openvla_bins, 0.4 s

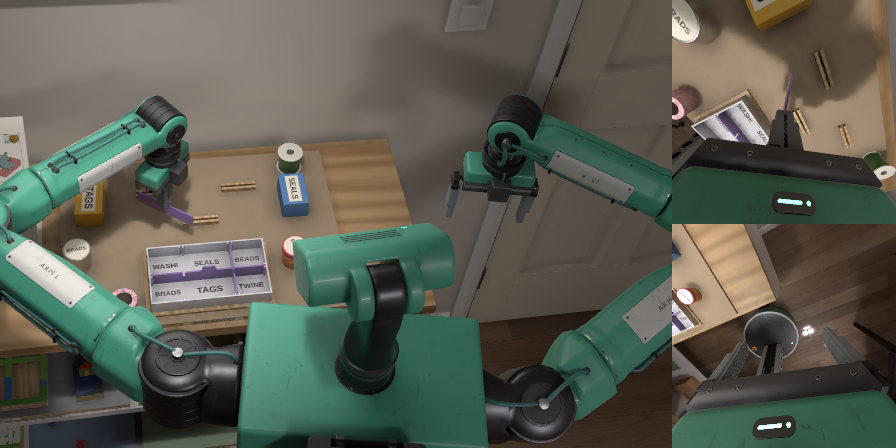R 251 -21 1678, -10 62 78, 99 8 6, 110. L -325 -46 1883, -10 62 77, 44 -67 60, 2. Base. Camera 1570, 10 -62 -78

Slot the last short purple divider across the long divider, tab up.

128 128 128 128 128 128 255 140 153 109 121 166 174 0 128 128 128
